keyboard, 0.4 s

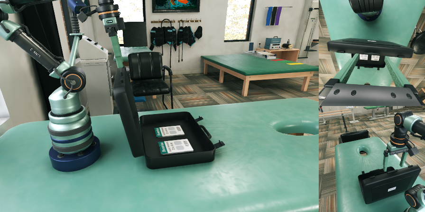R -138 111 672, 13 99 5, -17 -2 99, 80. Camera 451, -1 38 92, 100 2 0

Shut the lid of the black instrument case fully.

> d4 f23 w4 e1 j1
